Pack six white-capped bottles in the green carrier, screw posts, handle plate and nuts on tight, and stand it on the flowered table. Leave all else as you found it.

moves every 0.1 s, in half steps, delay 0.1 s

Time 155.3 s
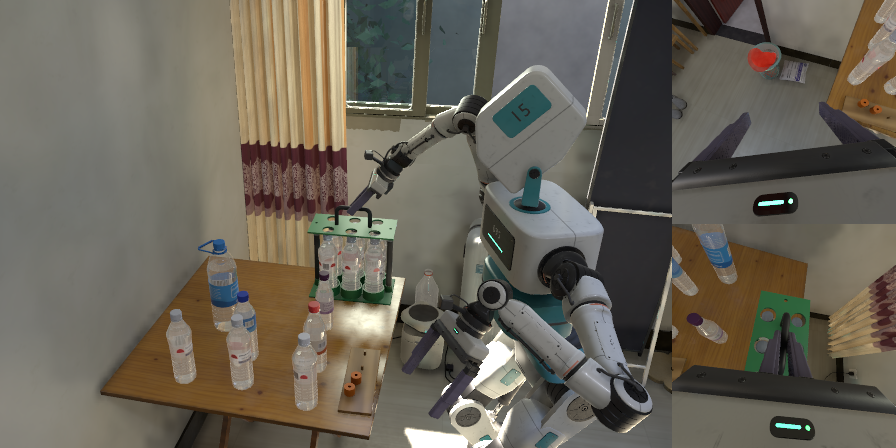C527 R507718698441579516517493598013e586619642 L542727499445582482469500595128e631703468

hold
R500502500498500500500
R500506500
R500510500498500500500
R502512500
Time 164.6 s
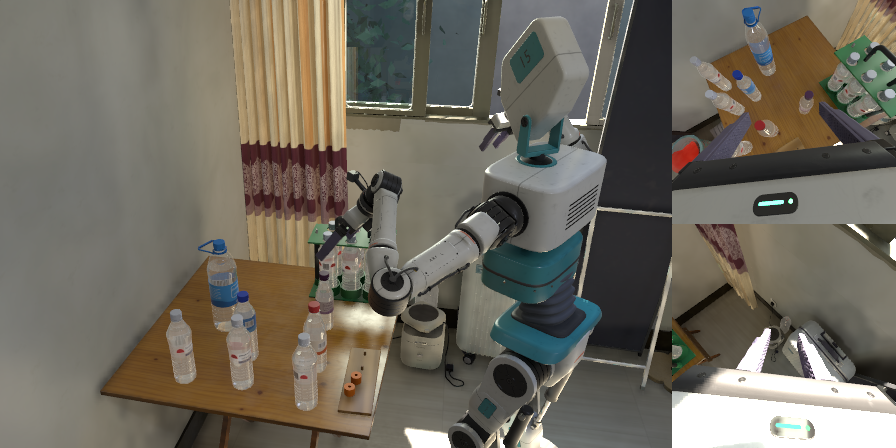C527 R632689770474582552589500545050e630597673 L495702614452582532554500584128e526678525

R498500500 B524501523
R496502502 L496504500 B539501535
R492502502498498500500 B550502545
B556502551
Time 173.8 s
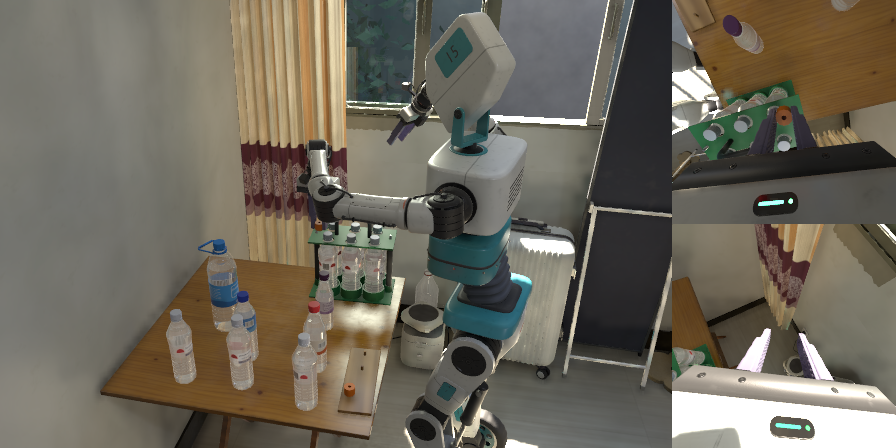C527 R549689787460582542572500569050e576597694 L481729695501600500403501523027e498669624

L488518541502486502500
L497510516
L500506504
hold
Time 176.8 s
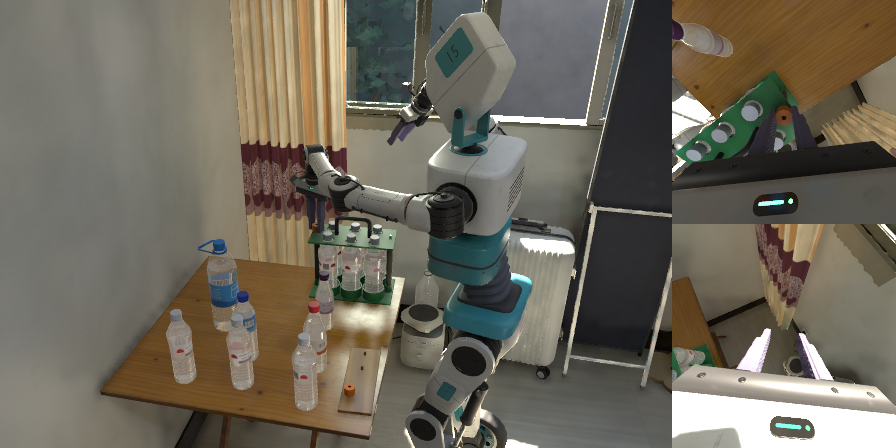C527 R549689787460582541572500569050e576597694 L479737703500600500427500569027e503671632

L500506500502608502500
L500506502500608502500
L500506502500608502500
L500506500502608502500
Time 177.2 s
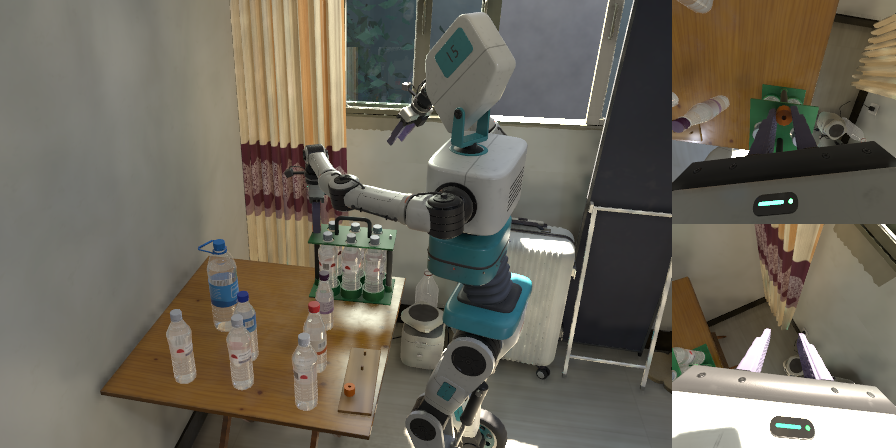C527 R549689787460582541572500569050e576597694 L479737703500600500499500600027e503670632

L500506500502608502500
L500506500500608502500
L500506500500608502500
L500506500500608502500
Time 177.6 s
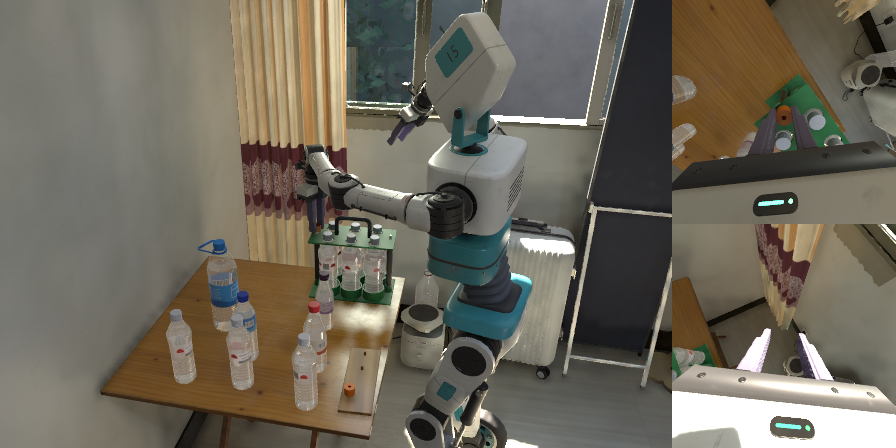C527 R549689787460582541572500569050e576597694 L479737703500600500579500562027e503669631

L500506500500608500500
L498506500502608500500
L500506500502608502500
L500506500500608502500
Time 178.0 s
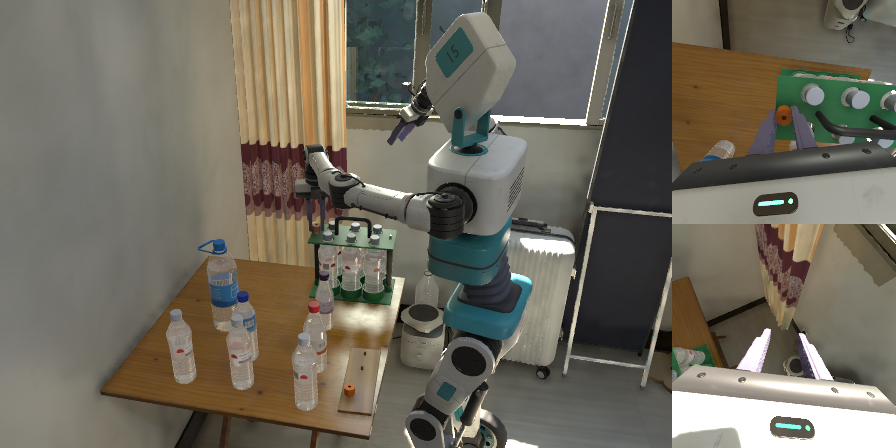C527 R549689787460582541572500569050e576597694 L480737703500600500599500486027e503669631

L498506500500608500500
L498506500502608500500
L498506500502608502500
L498506500500608502500
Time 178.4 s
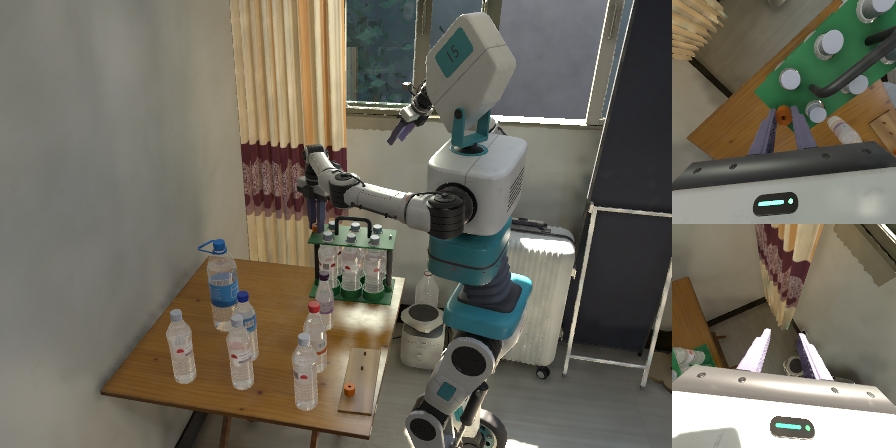C527 R550689787460582541572500569050e576597694 L480737703500600500566500425027e503668632

L498506500500608500500
L498506500502608500500
L498506500502608502500
L498504500500608502500
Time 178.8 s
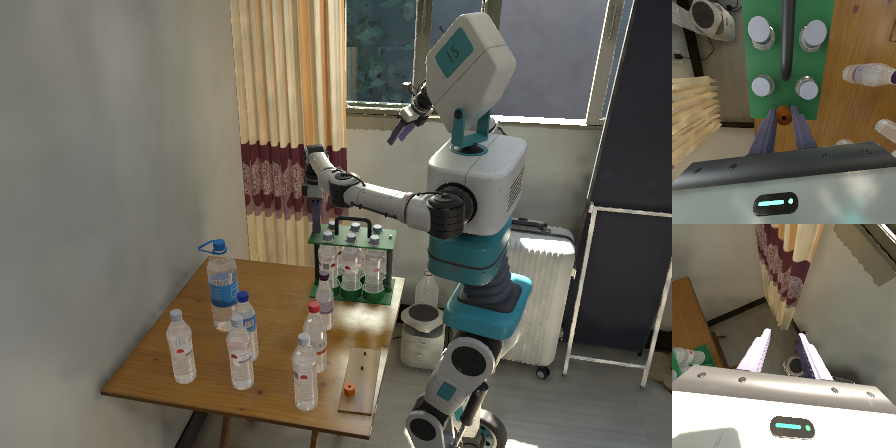C527 R549689787460582541572500569050e576597694 L480737703500600500491500400027e503668631

L498504502500608500500
L498504502502608500500
L498504500502600502500
L498504500502562502500
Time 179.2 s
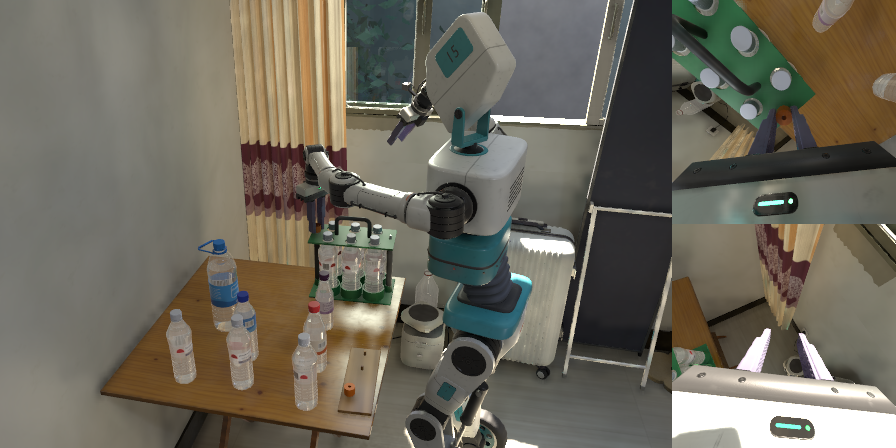C527 R549689787460582541572500569050e576597694 L479737703500600500422500437027e503668631

L498504502500522500500
hold
hold
L498504500502502500514
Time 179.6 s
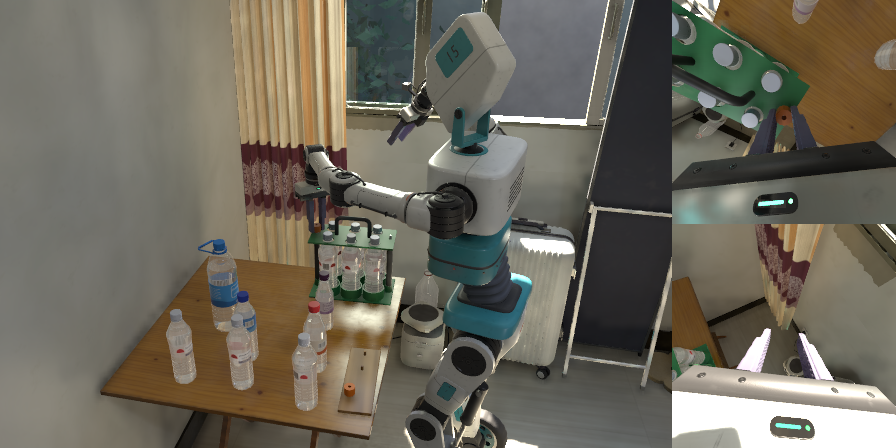C527 R549689787460582541572500569050e576597694 L479737703500600500412500452027e503667632

hold
hold
L500504502
hold
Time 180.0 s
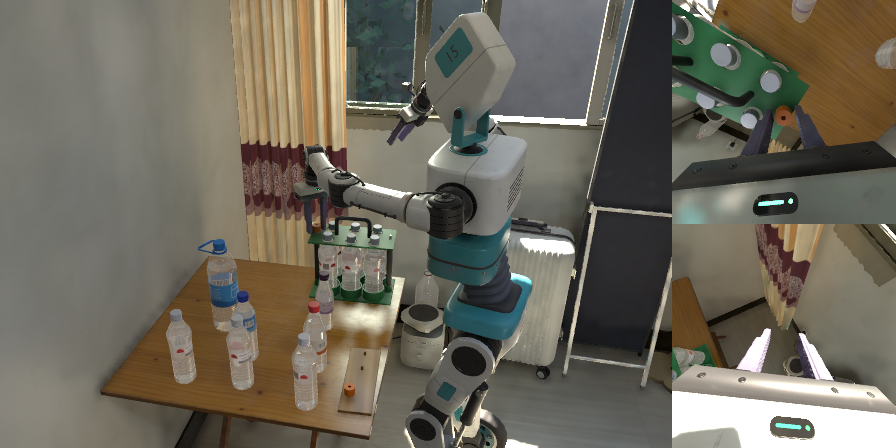C527 R549689787460582541572500569050e576597694 L479738703500600500412500453041e503668631

hold
L500498502500492500500
L500500502500452500500
L502500502500412500500
L502500500500394500500
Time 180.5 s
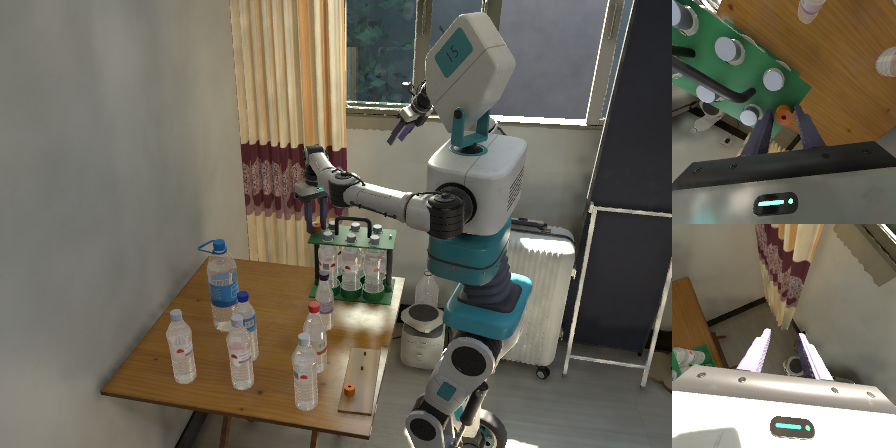C527 R549689787460582541572500569050e576597694 L479738703500600501420500440041e503668631

L500500500500390500500
L498500500500390498500
L500500500502390498500
L500500500500390500500
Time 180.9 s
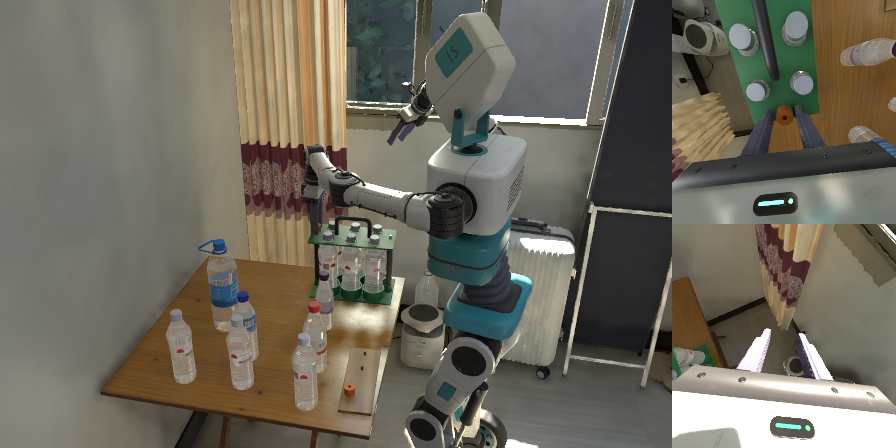C527 R549689787460582541572500569050e576597694 L479738703500600500500500400041e503668631

L500500500500390500500
L500500500500390500500e502510498
L500500500500390500500
L500502500502390500500
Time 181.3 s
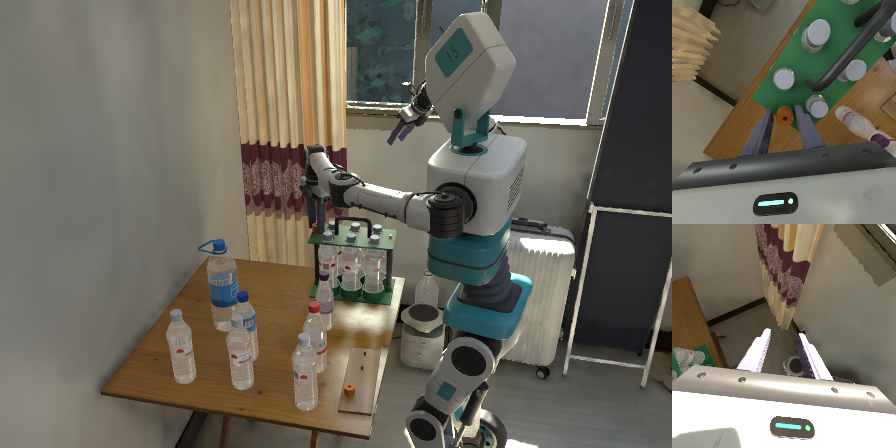C527 R549689787460582541572500569050e576596694 L479738703500600500574500433041e503669632

L500500500502390500500
L500500500500390498500
L500500500500390498500
L500500500500390500500
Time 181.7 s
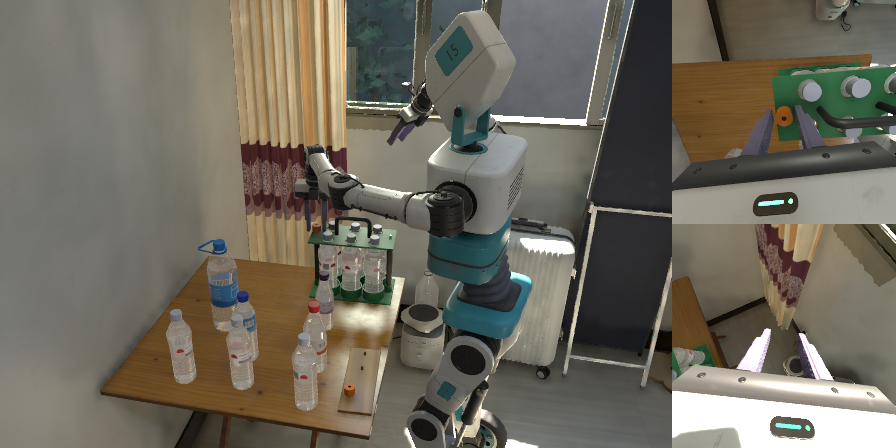C527 R549689787460582541572500569050e576596695 L479738703500600501600500500041e503669632

L498500500500390500500
L500500500500390500500
L500500500500390500500
L500500500500390500500
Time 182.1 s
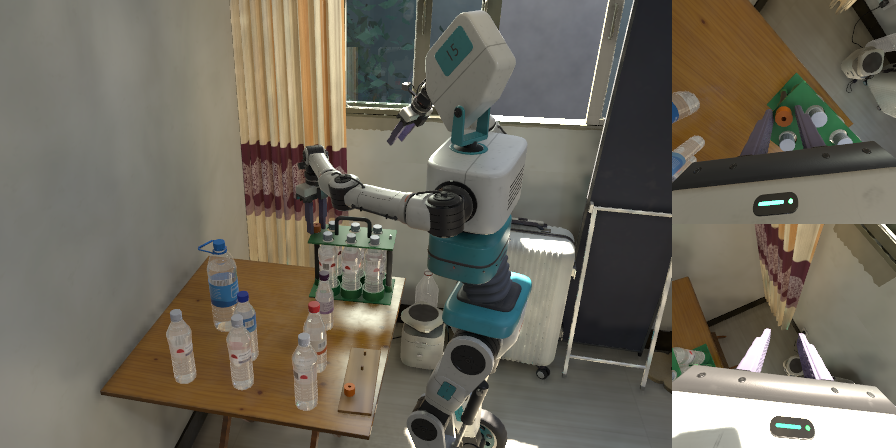C527 R549689787460582541572500569050e576596694 L479738703500600500559500581041e503670632

L500500500500388500500
L502500500502390500500
L500500500502398498500
L500500500500436498500
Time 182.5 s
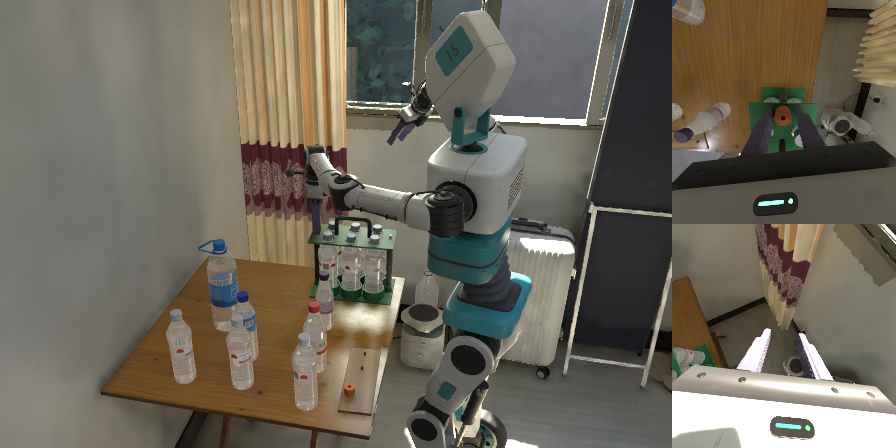C527 R549689787460582541572500569050e576596694 L480738703499600501490499599041e503670631

hold
L500500500
L498500500500500500500
hold
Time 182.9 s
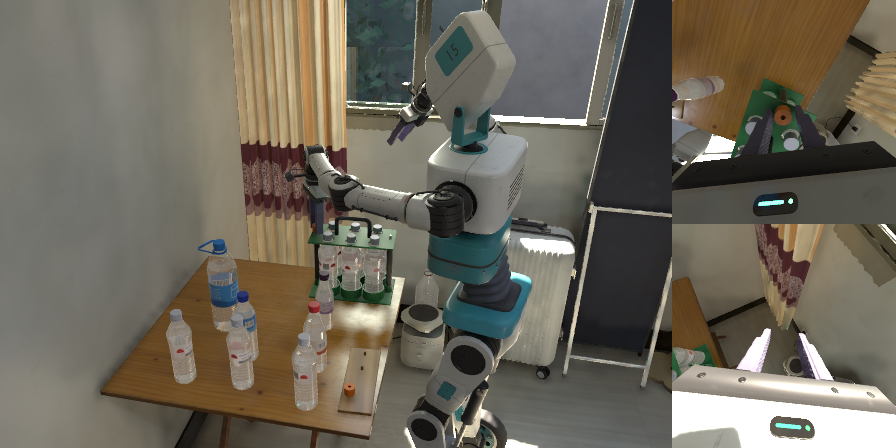C527 R549689787460582541572500569050e576596694 L479738703500600501462500593041e504670632

L500500500
L500500500500500500460
hold
hold
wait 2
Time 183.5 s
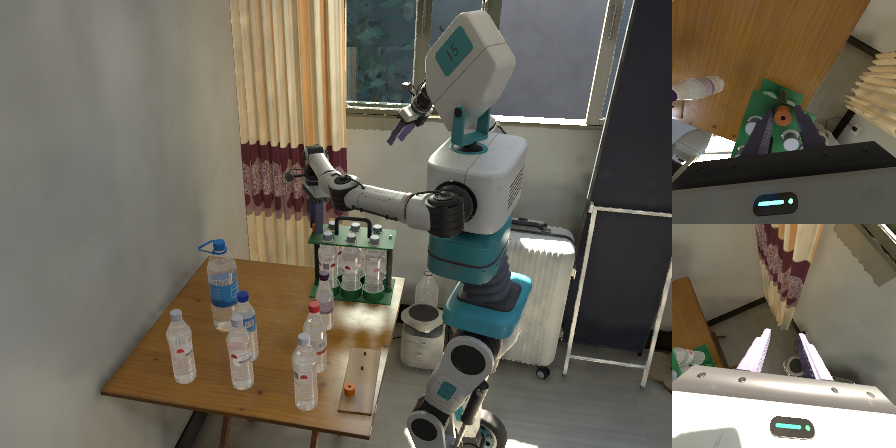C527 R549689787460582541572500569050e576596694 L479738703500600501462500593041e504670632

hold
L500500502500508502500
L500500502500546502500
L500500502502588500500
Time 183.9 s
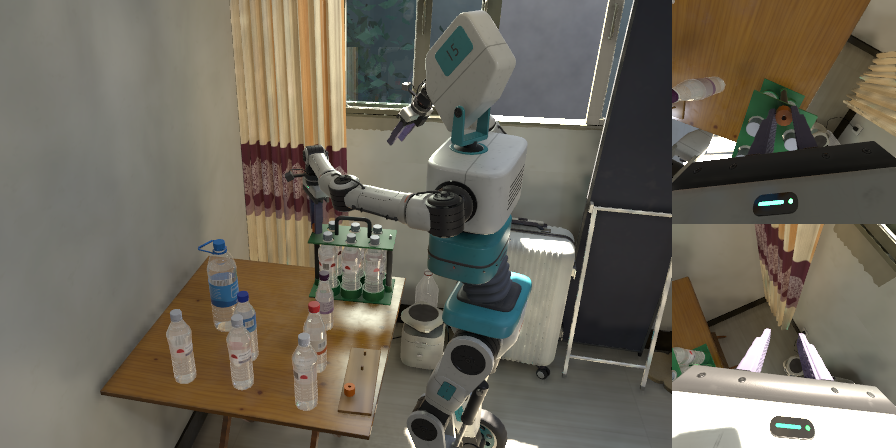C527 R549689787460582541572500569050e576596694 L479738703500600500469500595027e504670632

L500500502502606500500
L500500502500610502500
L500500502500610502500
L500500502500610500500
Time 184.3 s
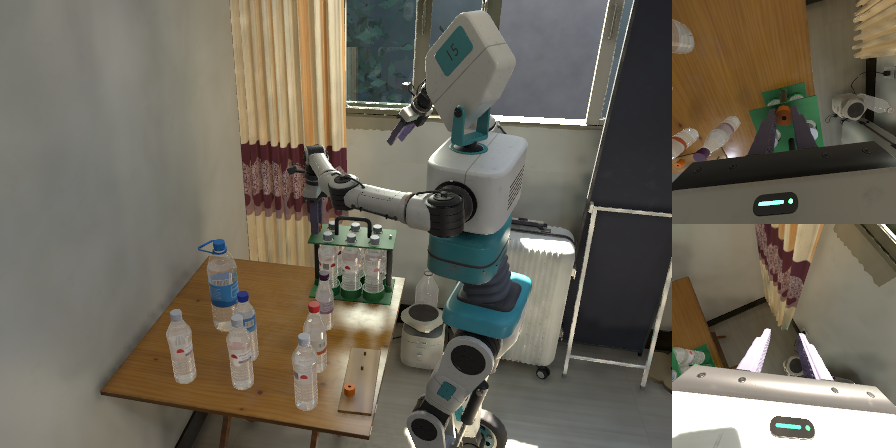C527 R549689787460582541572500569050e576596694 L479738703500600500536500593027e503670632

L500500502500612500500
L500500502502612502500
L500500502502610502500
L498500502500610502500
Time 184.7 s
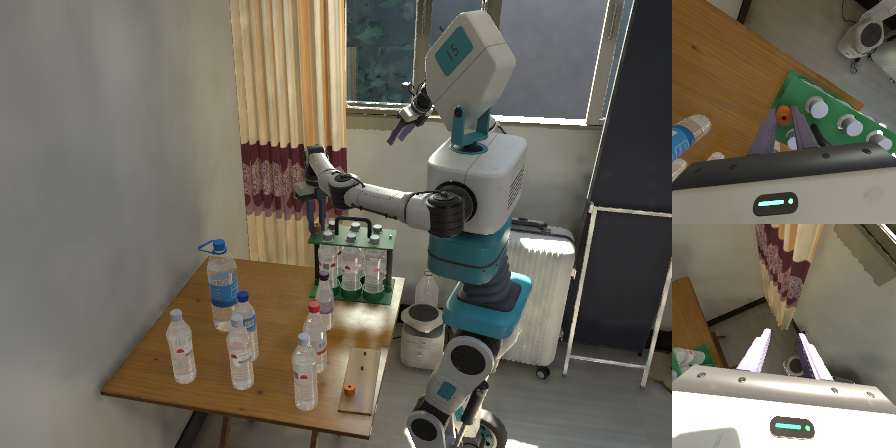C527 R549689787460582541572500569050e576596694 L480738703500600500594500535027e503669631

L498500502500610502500
L498500502502610502500
L500500502502610502500
L500500502502610502500
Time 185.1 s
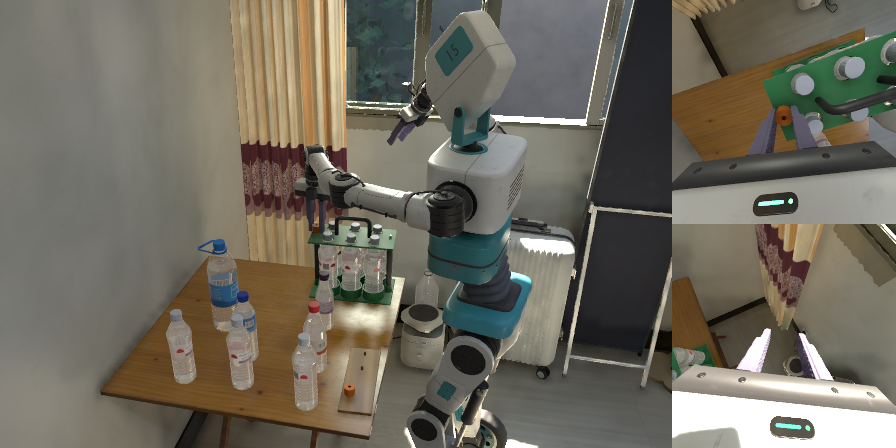C527 R549689787460582541572500569050e576596694 L480738703500600500589500454027e503668632

L498500502502612502500
L498500502502612502500
L500500502502610502500
L500500504502610502500
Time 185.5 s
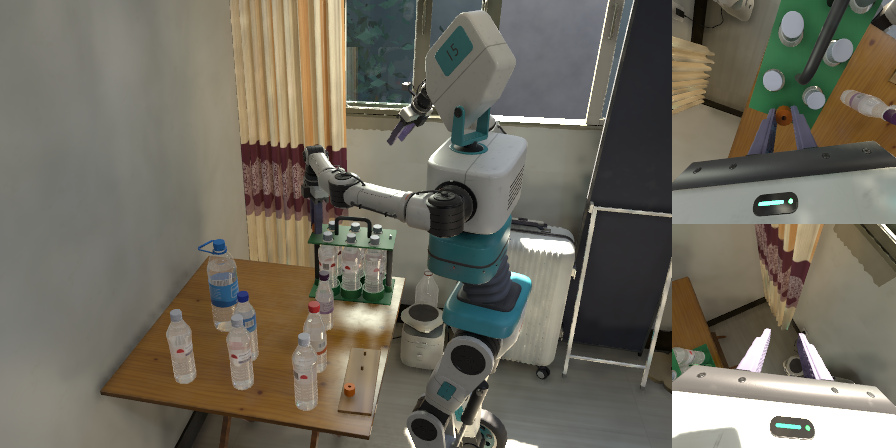C527 R549689787460582541572500569050e576596694 L480738703500600500515500401027e503668631

L498498502502610500500
L500498502502610500500
L500498502502610502500
L500498502502602502500
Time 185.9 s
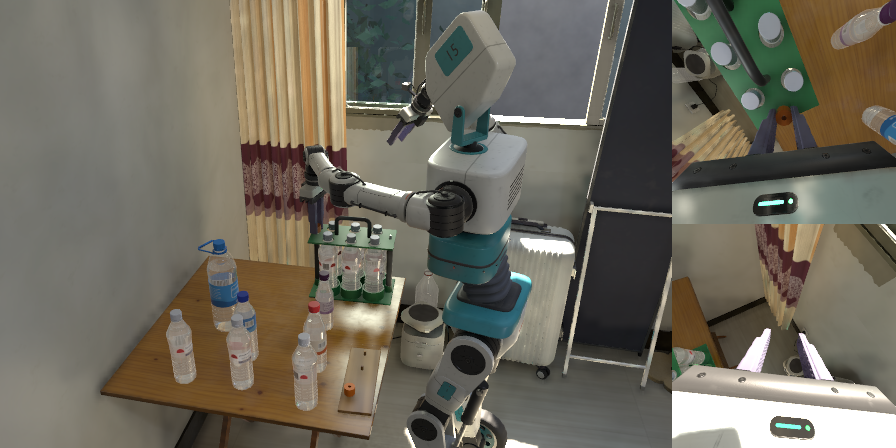C527 R549689787460582541572500569050e576596694 L479738703500600500445500416027e503667632

L498498502502564500500
L498498502502524500500
L500498502
hold
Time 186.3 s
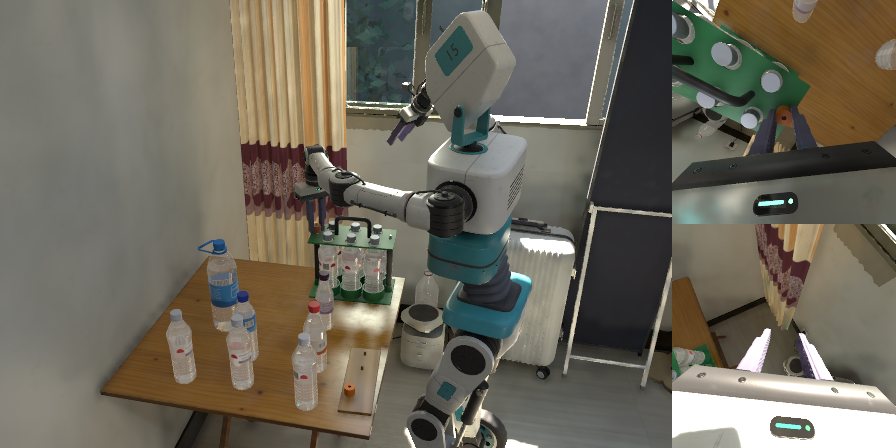C527 R549689787460582541572500569050e576596694 L479738703500600500412500453027e503667632

L500498502502498500514
hold
hold
hold
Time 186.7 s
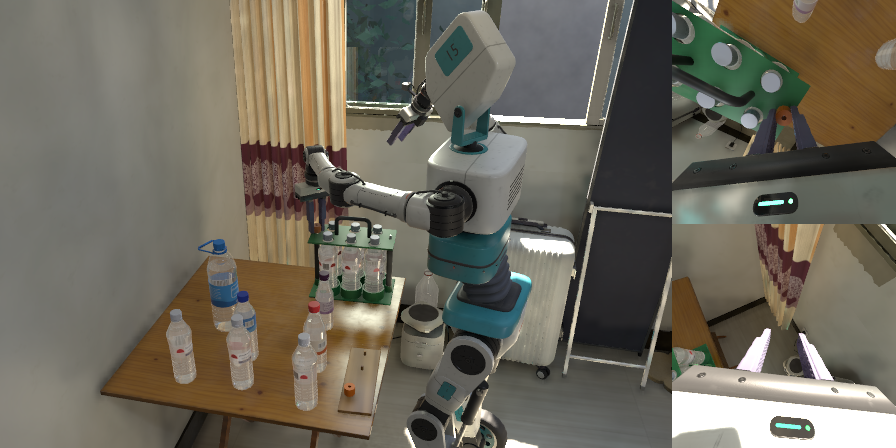C527 R549689787460582541572500569050e576596694 L479738703500600500412500452027e503667632

hold
L498502500500500500500
L500502500500494500500
L500502500500454500500
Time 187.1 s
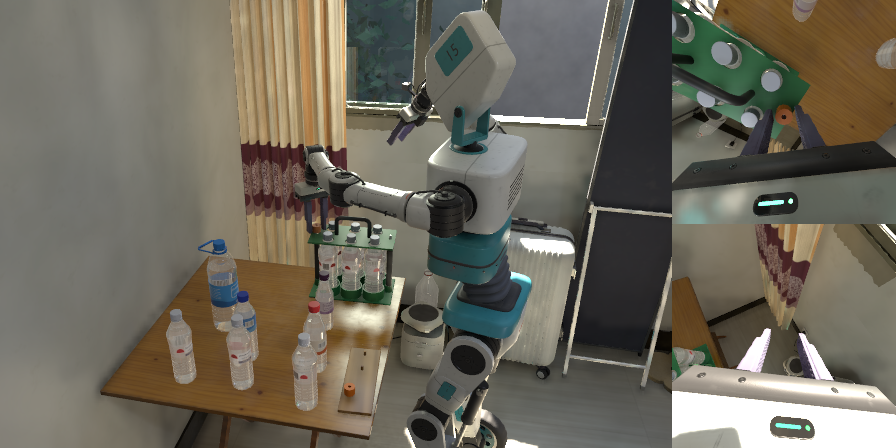C527 R549689787460582541572500569050e576596694 L479738703500600501412500452041e503667632

L500500500500412500500
L500500500500394500500e500506500
L500500500500390500500
L500500498500390498500
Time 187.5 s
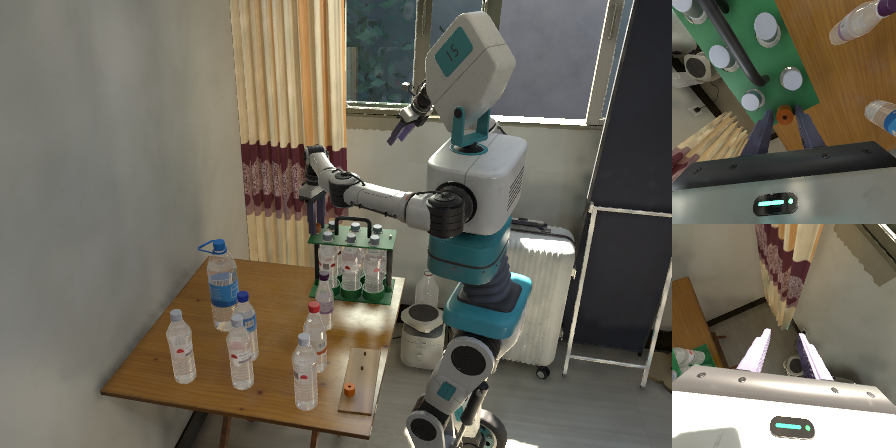C527 R549690787460582541572501569050e576597694 L479738703499600501459500409041e503668632

L500498500502390498500
L500500500500390500500
L500500500500390500500
L500500500500390500500
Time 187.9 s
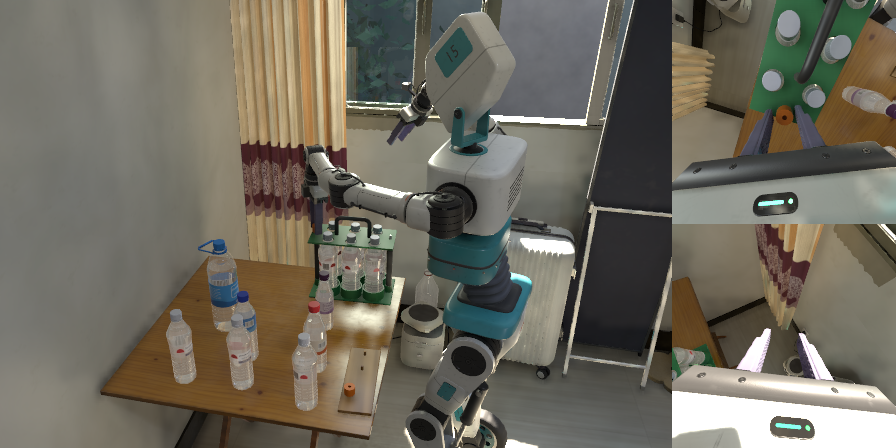C527 R549689787460582541572500569050e576597694 L479738703500600500550501413041e503668632

L500500500502390498500
L502500500502390498500
L500500500500390500500
L500500500500390500500
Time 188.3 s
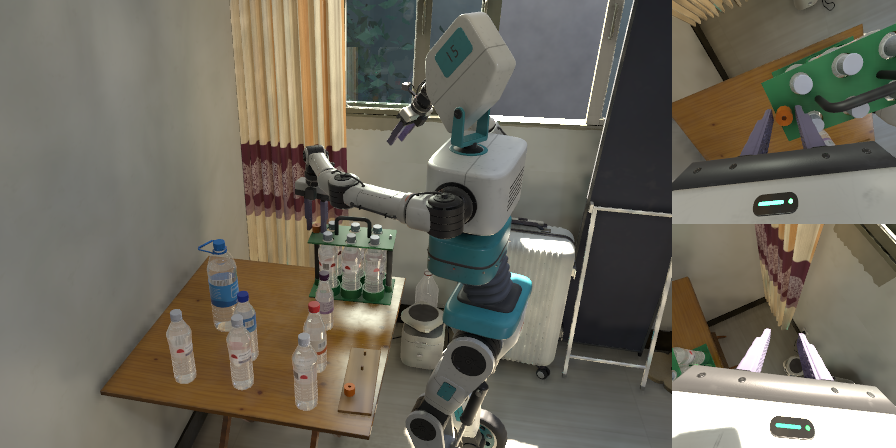C527 R549689787460582541572500569050e576597694 L479738703500600501595500469041e503668631

L500500500500390500500e502510500
L498502500500388498500
L500502500500388498500
L500500500500390500500
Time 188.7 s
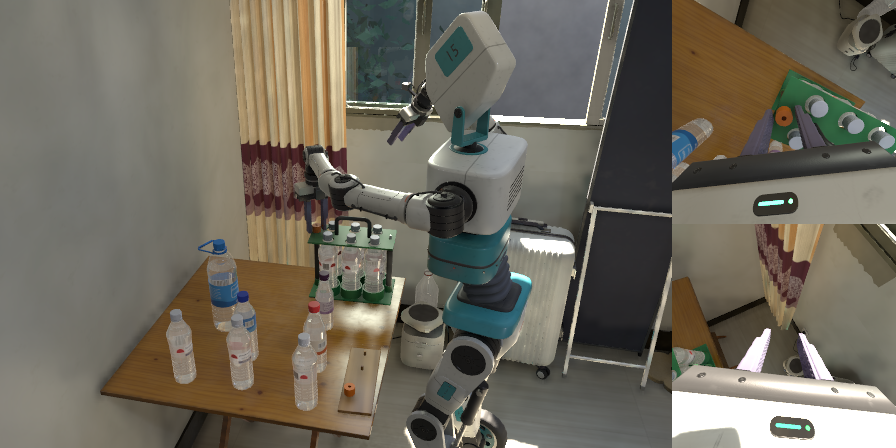C527 R549689787460582541572500569050e576597694 L479738703500600501586499550041e503670632

L500500500500390500500
L500500500500390500500
L500500500500390500500
L500500500500390500500
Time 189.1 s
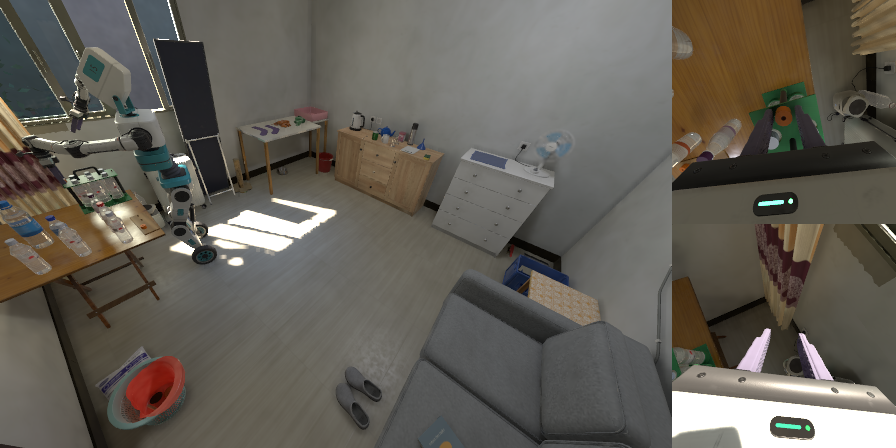C539 R020668680444582484474500596050e114576659 L061717578499600500417499556041e135649565

L500500500500398500500
L500500500500436500500
hold
hold
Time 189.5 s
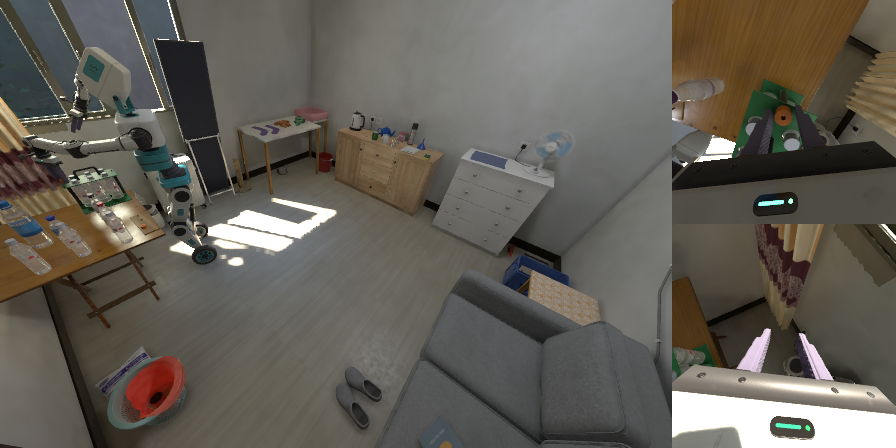C539 R020668680444582484474500596050e114576659 L061717578499600500401499511041e135649565

hold
L500500500500500500460
hold
hold
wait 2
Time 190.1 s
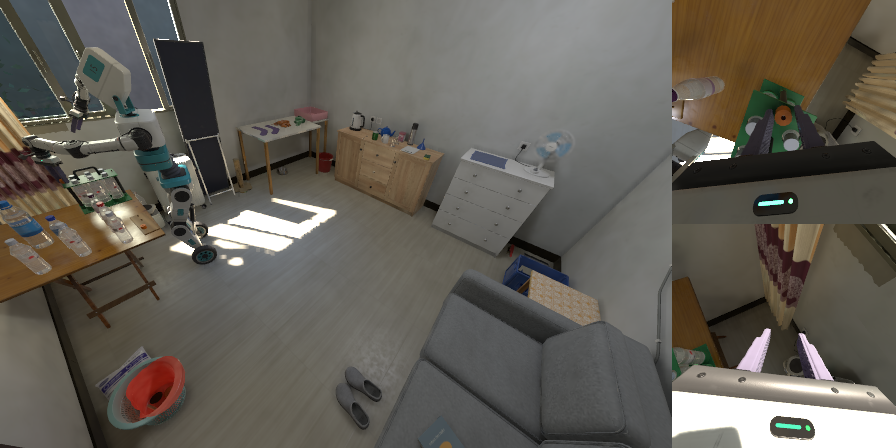C539 R020668680444582484474500596050e114576659 L061717578500600500401500510029e135649565

L498500501
L498500501500526500500
L498500501500570500500
L498500501500600500500
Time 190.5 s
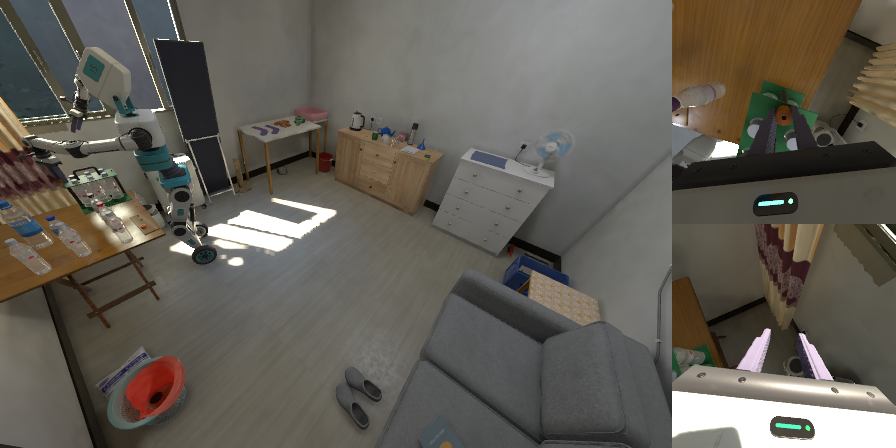C539 R020668680444582484474500596050e114576659 L061717578500600500403500525027e135649565

L498500501500608500500
L498500501500610500500
L498500501500610500500
L498500501500610500500
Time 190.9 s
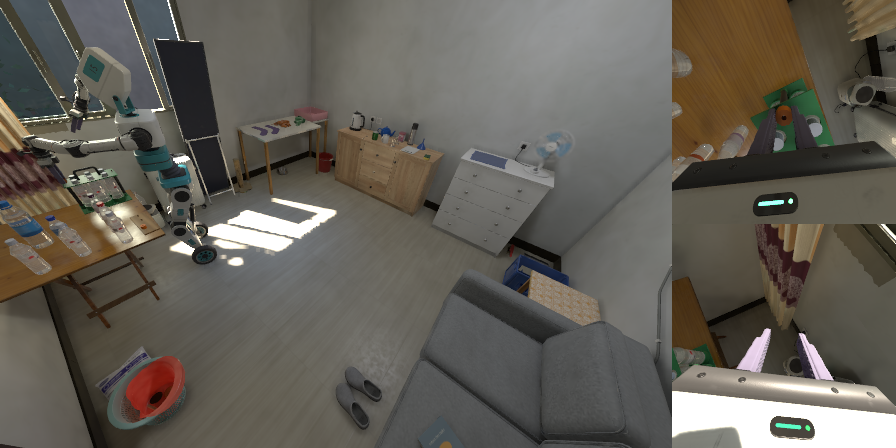C539 R020668680444582484474500596050e114576659 L061717578500600500453500588027e135649565

L498500501499610503500
L498500501499610503500
L498500501500612500500
L498500501500612500500
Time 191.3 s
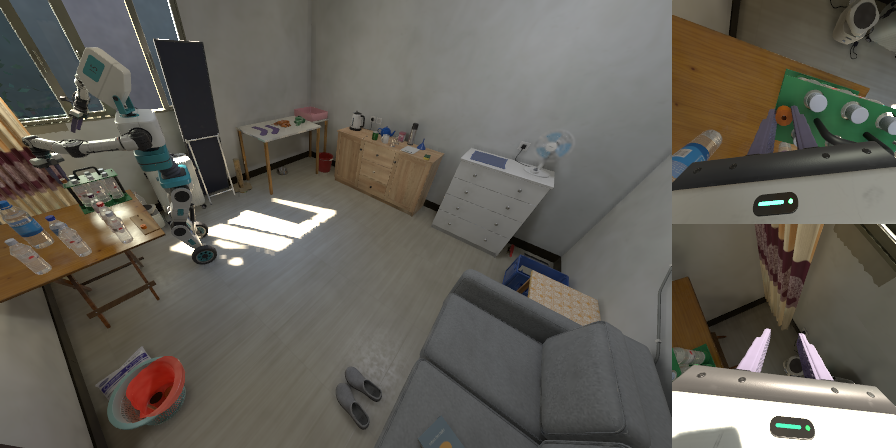C539 R020668680444582484474500596050e114576659 L061717578500600501543500590027e135648565

L498500501498610501500
L498500501498610501500
L498498501498610501500
L497498499498610501500
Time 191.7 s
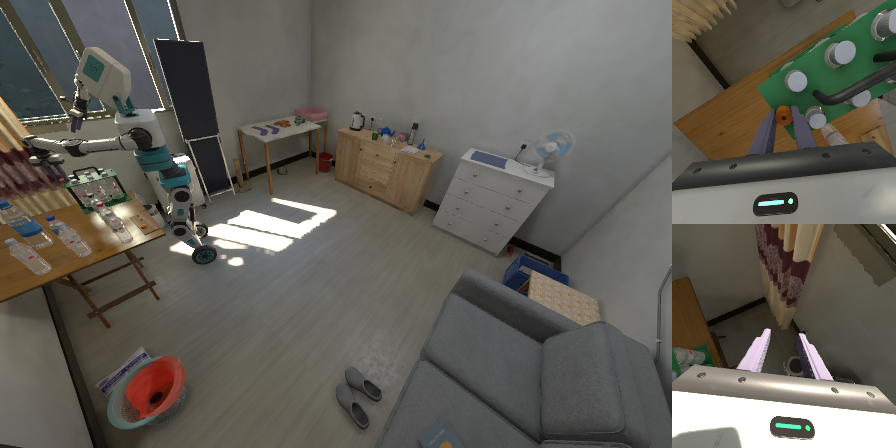C539 R020668680444582484474500596050e114576659 L061717578500600500596500528027e135647565

L497498499498610501500
L498498501501610502500
L498498501501612502500
L498498501498612501500
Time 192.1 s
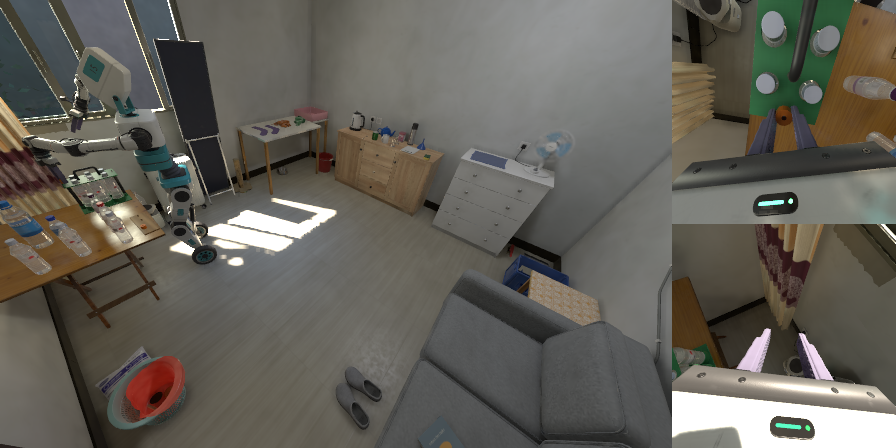C539 R020668680444582484474500596050e114576659 L061717578500600500590500457027e135647565

L498498501498610501500
L497498499500610500500
L498498501500610500500
L498498501500586500500
